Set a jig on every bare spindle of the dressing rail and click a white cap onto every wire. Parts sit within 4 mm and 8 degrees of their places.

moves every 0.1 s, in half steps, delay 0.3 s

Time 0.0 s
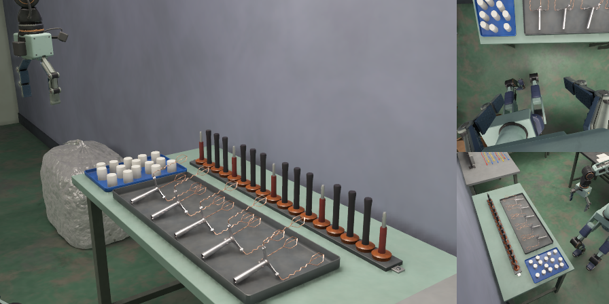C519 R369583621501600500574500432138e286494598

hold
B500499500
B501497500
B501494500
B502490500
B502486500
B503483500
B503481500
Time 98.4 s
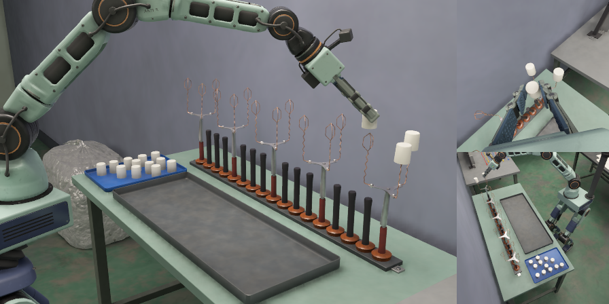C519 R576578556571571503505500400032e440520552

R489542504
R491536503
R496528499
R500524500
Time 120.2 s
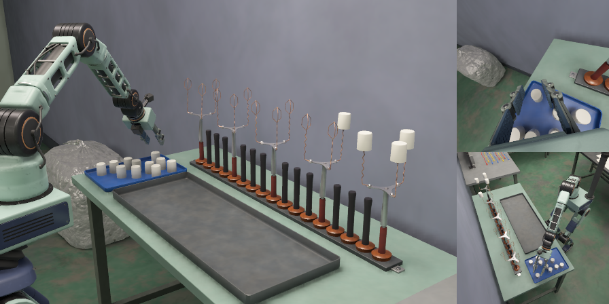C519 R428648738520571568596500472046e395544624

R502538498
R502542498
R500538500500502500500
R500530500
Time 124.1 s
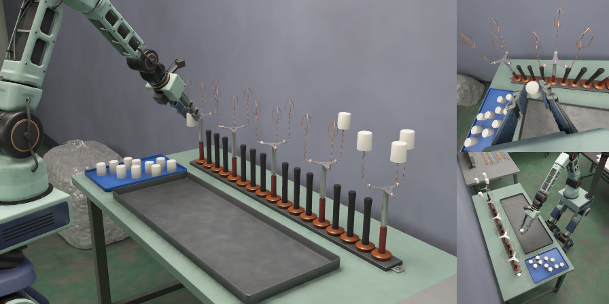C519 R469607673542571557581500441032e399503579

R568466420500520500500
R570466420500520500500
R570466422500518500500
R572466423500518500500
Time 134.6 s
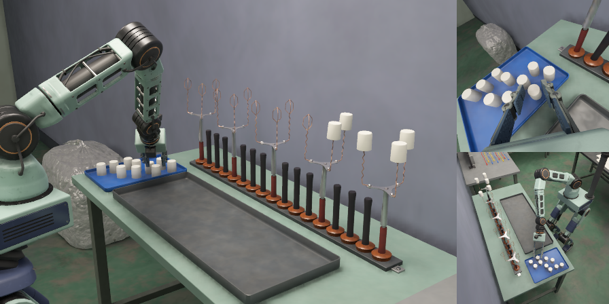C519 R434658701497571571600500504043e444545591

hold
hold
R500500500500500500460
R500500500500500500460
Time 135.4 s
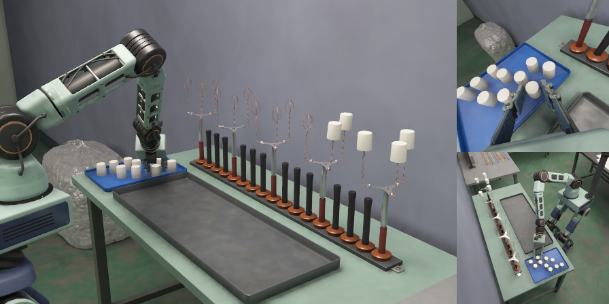C519 R434662701497571571600500504036e445549592

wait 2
R500482500
R502458498
R505430493498502500500
R510410488498504502500
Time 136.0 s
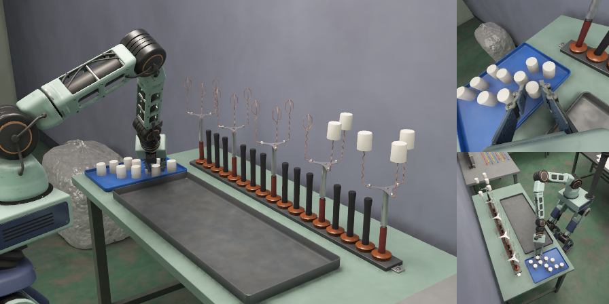C519 R434662701497571571600500504032e445549592

R525406472498510502500
R542416454498516502500
R554428442496520501500
R557436437496520501500
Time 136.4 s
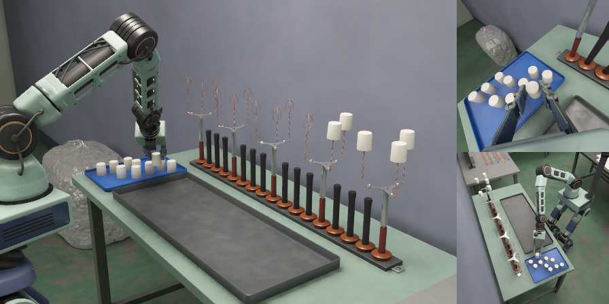C519 R435648699498571570600500502032e440536588

R562442431496522501500
R564448430496524501500
R566452430494526501500
R567454426494526501500
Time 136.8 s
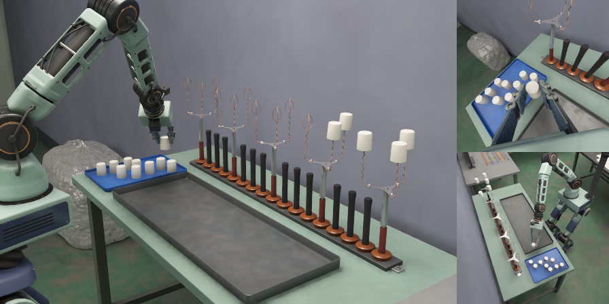C519 R446631687507573568599501489032e432520576

R567456426494524501500
R569458428496526501500
R571458429496526499500
R571456427496526499500
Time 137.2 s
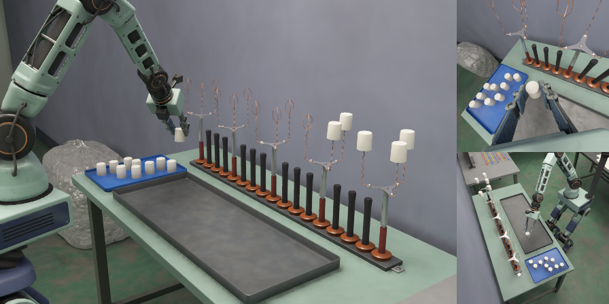C519 R460619671519575563595501470032e422509566

R573456429496526499500
R574456431496526499500
R574456435498526500500
R574456435498526498500
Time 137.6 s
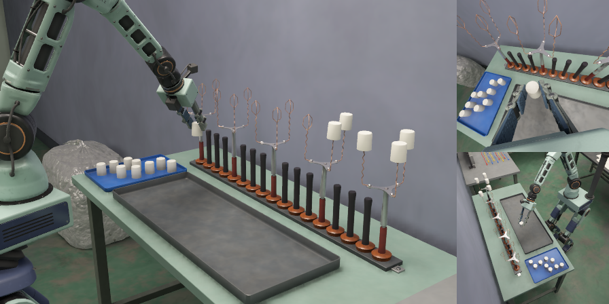C519 R475610655530577556588501452032e412502560

R578454434498526498500
R578454436500524498500
R579456438500524498500
R581454441501526496500
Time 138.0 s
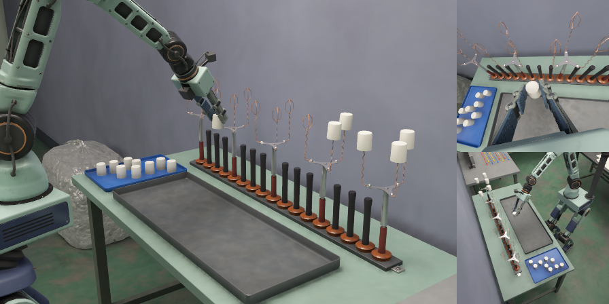C519 R491600640541578548577500436032e406499558

R580454444501526496500
R582454445501526494500
R584456445503526494500
R584458447503524494500
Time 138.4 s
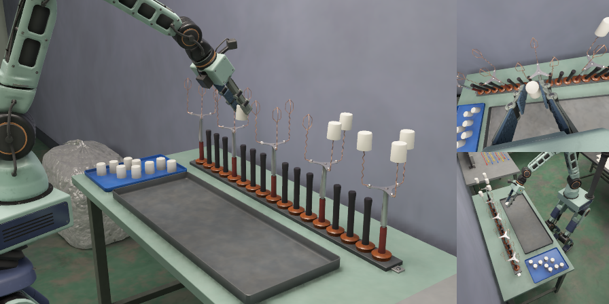C519 R508589625550577540563499423032e405499557

R587458443503524494500
R584464445503526494500
R584472445503526492500
R577488452503522494500
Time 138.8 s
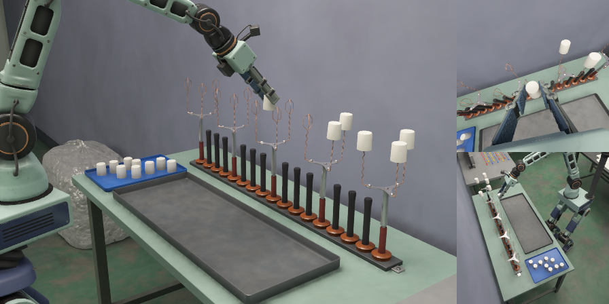C519 R527579613559574531547499412032e408501559

R550508470503514496500
R520520489501506496500
R502514498
hold
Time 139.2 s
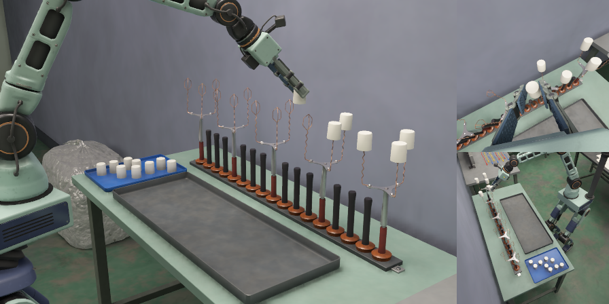C519 R545573601566572521531500405032e416505561

hold
hold
hold
R501512504
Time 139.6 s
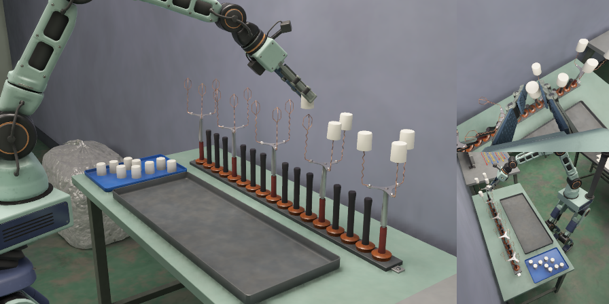C519 R547576600568570520528500404032e418506562

R501526508500500502500
R499538508
R497542504
R494544501
R489542502
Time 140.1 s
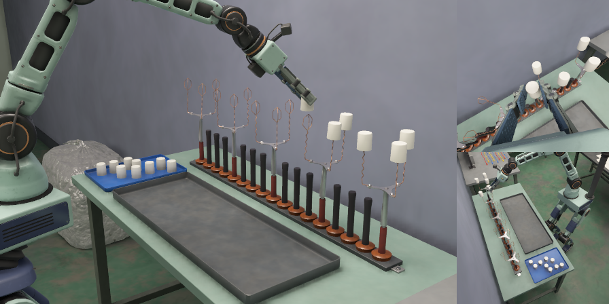C519 R547579600568571520528500404032e419506563

R490534500
R494528499
R498524500
R500526498500502502500
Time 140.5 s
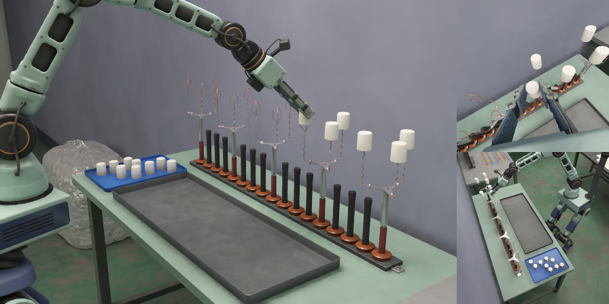C519 R546588601568571520528500404032e420507564

hold
R503522496
R503512494
R503500494
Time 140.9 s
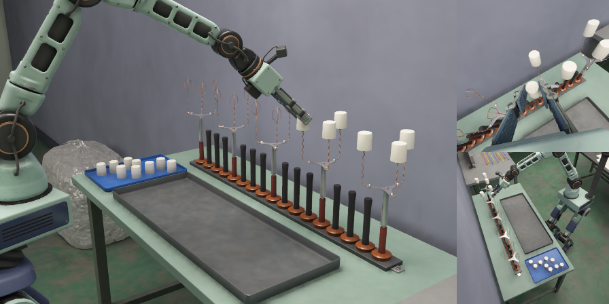C519 R545591602569570520528501404032e421508564

R505492497
R505488497
R500488498
hold
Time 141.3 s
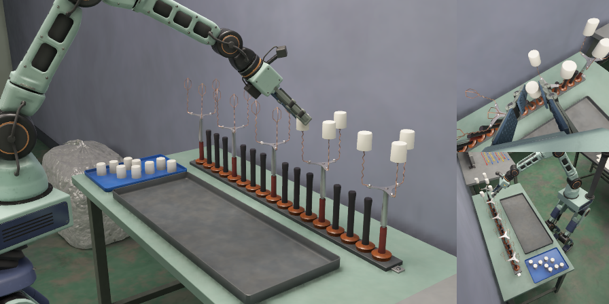C519 R545591601568571520528501404032e420508564

R500498500498500498500
hold
hold
hold
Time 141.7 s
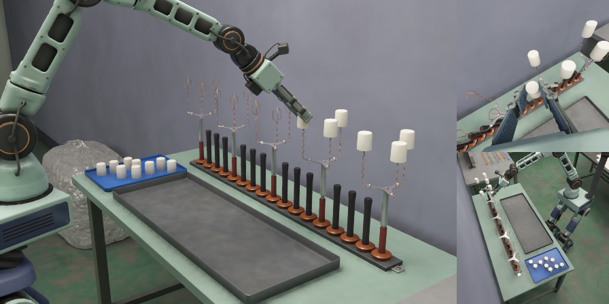C519 R545590601567571520527500404032e420507564

R502506500
R502512500500502500500
hold
R500502500500500500514
R500502500500500500500
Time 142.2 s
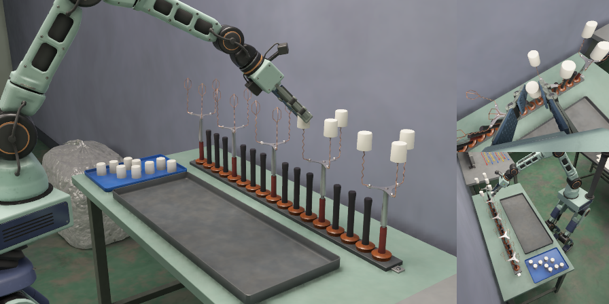C519 R545590601568571519528500404032e420508565

hold
hold
hold
hold
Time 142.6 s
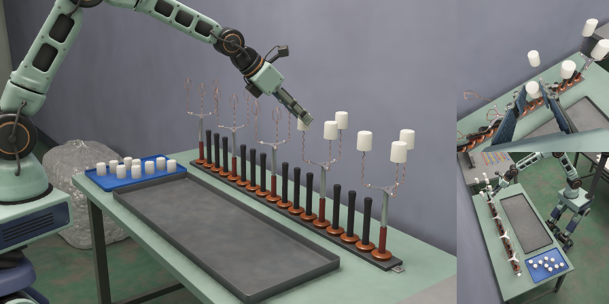C519 R546591601568571519527500404040e421508565

R488484496
R474466496
R446456505500498500500
R426462520500494500500
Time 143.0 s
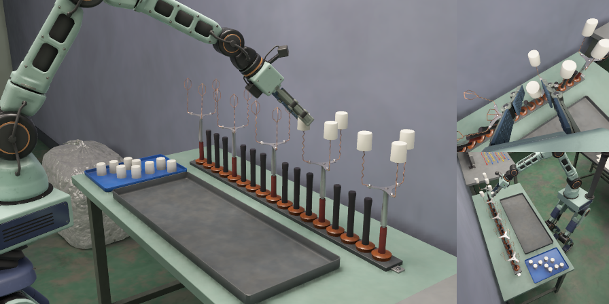C519 R546591601568571519527500404046e421508565

R414486542500490500500
R413512558500486502500
R418530567500486502500
R421536570500486500500
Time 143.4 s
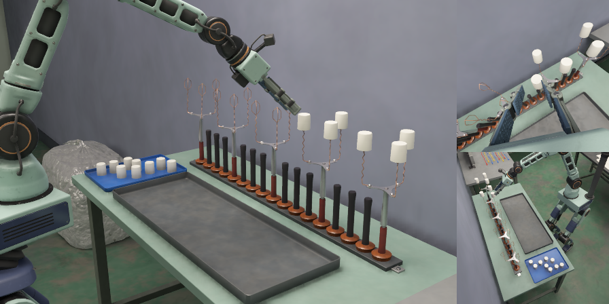C519 R535583603568571521529500404046e410502563

R423542572500484500500
R425544571500484500497
R428546569500486500497
R427548573500486502497
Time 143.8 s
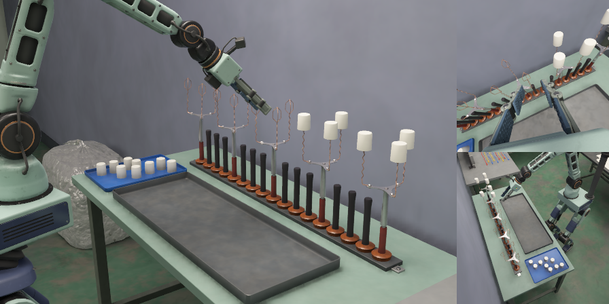C519 R516588617565571528539501408046e401499564

R425548573500486502500
R426546567500486500500
R422542566500486500500
R422540566500486500500
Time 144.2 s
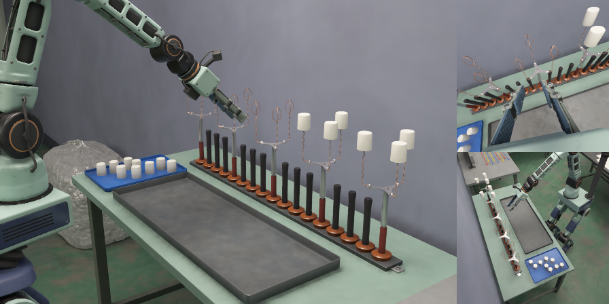C519 R500598633562571535549501413043e396499570

R418538565500486500500
R416538565500486500500
R414536563500486500500
R414534563500488500500
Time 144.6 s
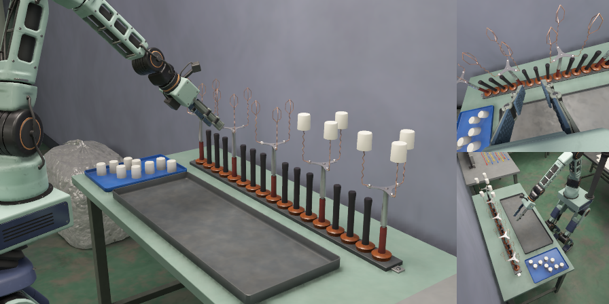C519 R484608648558571541558500418043e390501580

R411532560500488500500
R409530558500486500500
R408526556500486500500
R408524556500488500500
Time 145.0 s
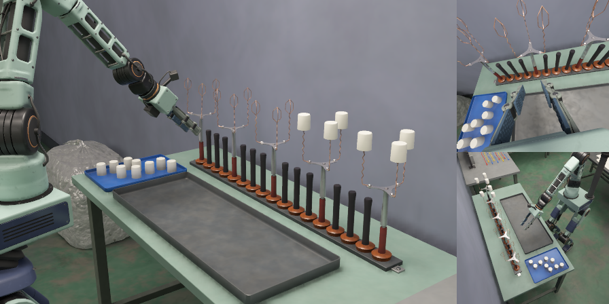C519 R465616663553570547566500425043e380505590

R406524555500488500500
R404522553500488500500
R404520551500488500500
R403518549500488502500
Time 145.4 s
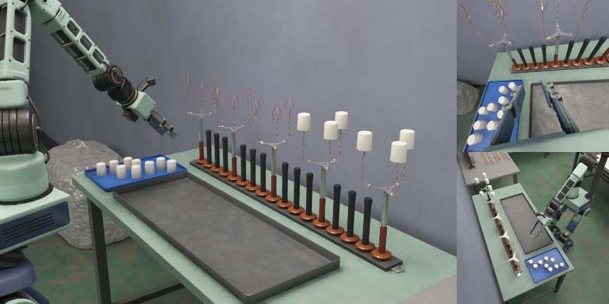C519 R445622676549570552573500431043e368509596

R403520549500488502500
R403522549500488500500
R403526549500488500500
R403528549500488500500
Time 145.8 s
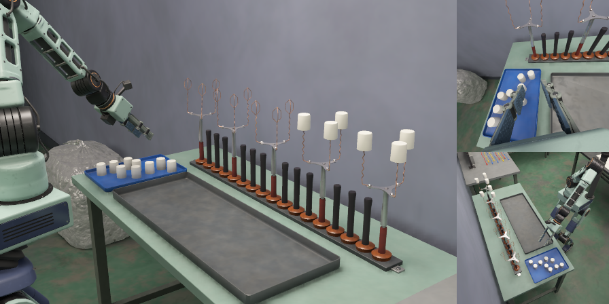C519 R423627687544571555578500438043e355515600

R407532545500488500500
R407540545500488500500
R420554539500490500500
R436564532502492500500
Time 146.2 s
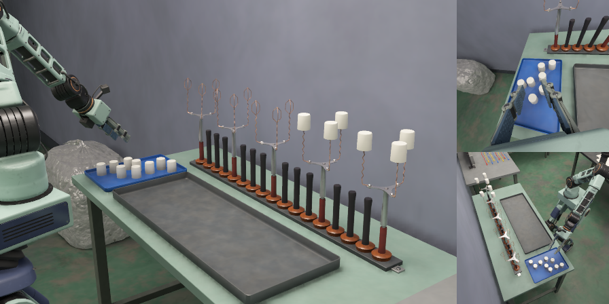C519 R402632698539571559584500445043e342522602

R464556518502494500500
R487538506
R500518500
R500506498500500502500
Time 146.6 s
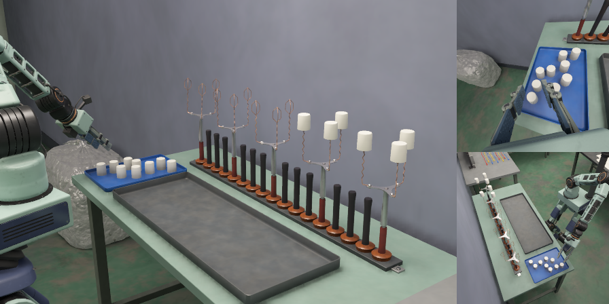C519 R384643707535571562587499451043e332534607

hold
hold
hold
R501510506
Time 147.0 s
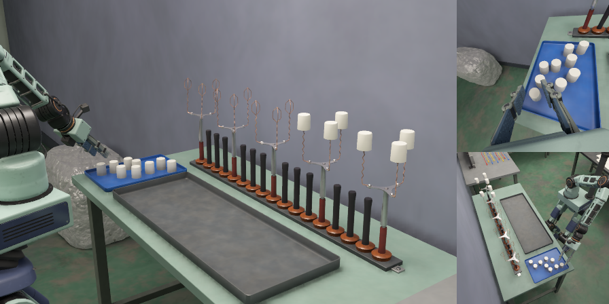C519 R383649708534571562588500452043e331537609

R501524508
R499536506
R497540504
R500538502
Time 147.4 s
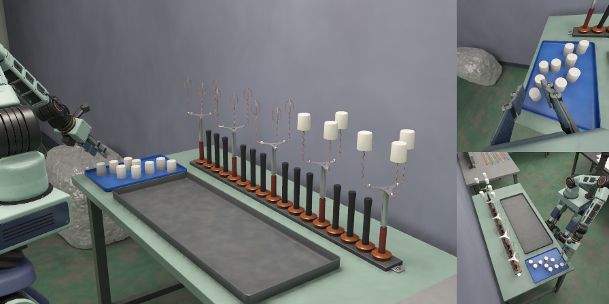C519 R383649708534571562588500452043e332538610

R500530500
R500522498
R500516500
R500510500
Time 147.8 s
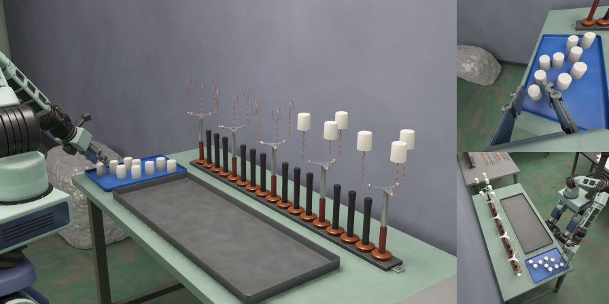C519 R383658710534571562588500452043e331544613

hold
hold
R500500500500500500460
R500500500500500500460
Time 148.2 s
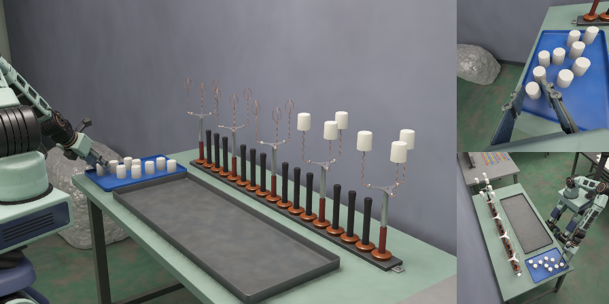C519 R383661710534571562588500452043e331547615

R500500500500500500460
R500500500500500500465
hold
hold
hold
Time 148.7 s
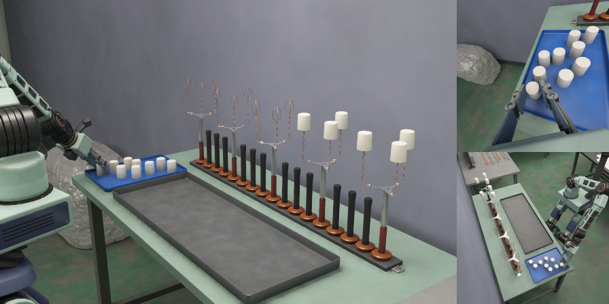C519 R383661710534571562588500452033e331547615

hold
R500482500
R500458500
R507430497
R515410494
R533404487500504500500
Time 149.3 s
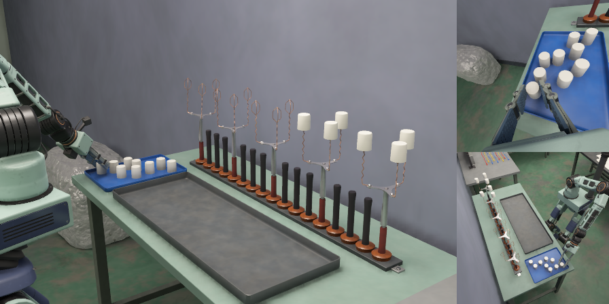C519 R383659710534571562588500452033e331546614

R552410480500506500500
R563420474500506500500
R572426471500508500500
R576432470500508500500
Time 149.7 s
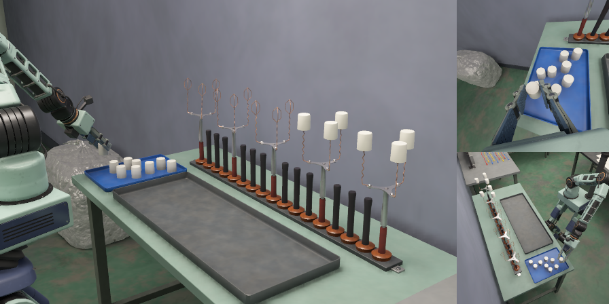C519 R388640707535571562587500451033e335532607

R578434468500508500500
R581438467500508500500
R581440467500508498500
R583442465500510498500
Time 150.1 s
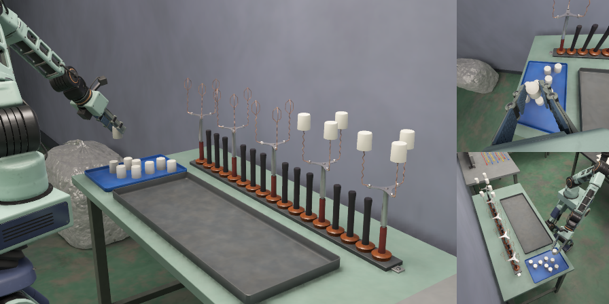C519 R404623700538571560584501446033e345519600

R585442466500510500500
R587444466500510500500
R587448466500508500500
R585450466500508500500
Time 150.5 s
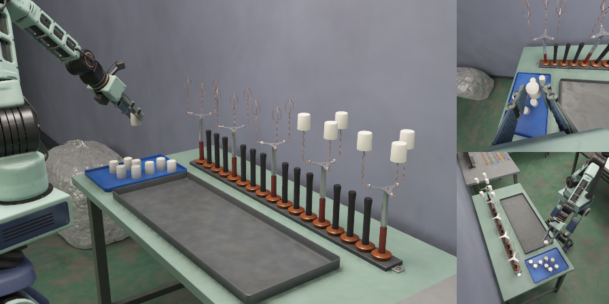C519 R422610692542570557581500441033e355510593

R589450466500510500500
R589452466500510500500
R589456466500510498500
R591456465500510498500
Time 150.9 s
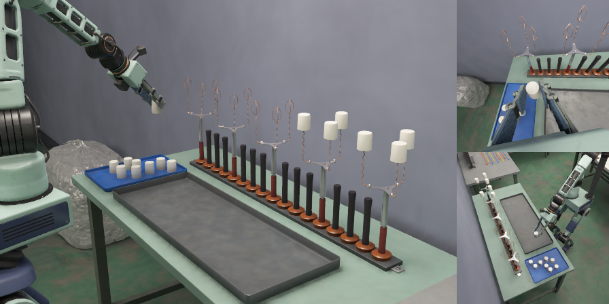C519 R441598684545571555577501436033e366503585

R593460465500508500500
R595462465500508500500
R597464466500510500500
R595466465500510500500
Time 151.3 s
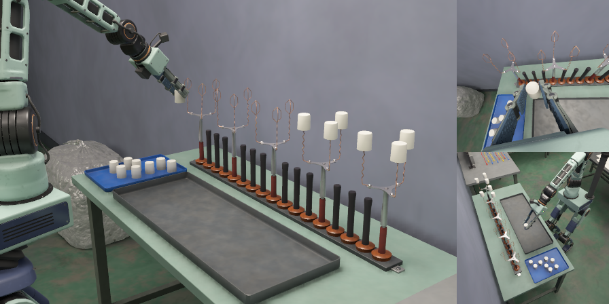C519 R461588676549571551572500430033e375501580

R597470466500508498500
R599472466500508498500
R597476466500510500500
R599478466500510500500
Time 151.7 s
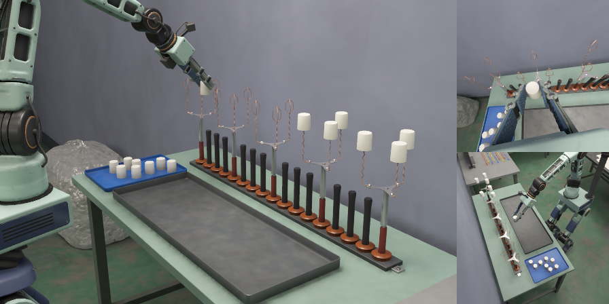C519 R482581668552571547567500426033e385500579

R599482466502508498500
R601484464500508498500
R601484464500508498500
R601488466500510498500
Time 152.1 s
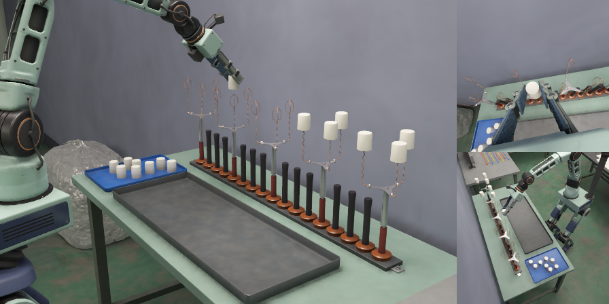C519 R504575660555571544562500421033e395503581

R601494466500510498500
R594504469500508498500
R584514471502508500500
R554520481
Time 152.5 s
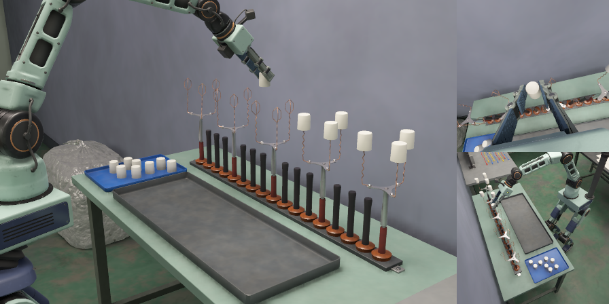C519 R526572652558571540556500417033e407508584

R519522493500502498500
R502514498
hold
hold
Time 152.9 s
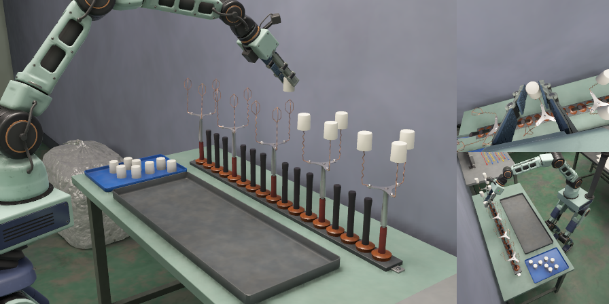C519 R541576647560571538553500415033e419515586

hold
hold
R502512500
R502526500500498502500
R502538500
